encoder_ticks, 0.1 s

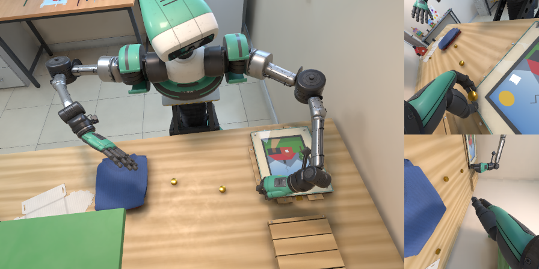R joints 109 103 -81 133 -75 40 110, 497 -293 190, 76 -12 -64, 17 99 2, 30, tips 55 104 74, 27 144 97, 5 153 102, -18 145 97, -40 123 85. L joints 111 51 -105 70 133 -83 -94, 566 270 35, 0 2 -100, 28 96 2, 26, tips 12 -25 124, 24 -66 125, 6 -68 125, -10 -44 55, -22 -42 51. Torso joints 139. Base. Camera 893 44 922, -57 -1 -82, 8 99 -6
3289,3220,1130,3558,1191,2508,3300,30,55,104,74,27,144,97,5,153,102,-18,145,97,-40,123,85,3313,2634,858,2842,3564,1107,982,26,12,-25,124,24,-66,125,6,-68,125,-10,-44,55,-22,-42,51,139,0,0,2048

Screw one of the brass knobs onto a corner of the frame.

3292,3220,1134,3558,1193,2513,3302,30,55,104,74,27,144,97,5,153,102,-17,144,98,-40,123,85,3363,2767,815,3033,3505,1352,1315,26,16,-27,123,23,-67,125,6,-68,125,-10,-44,55,-21,-41,51,137,0,0,2048
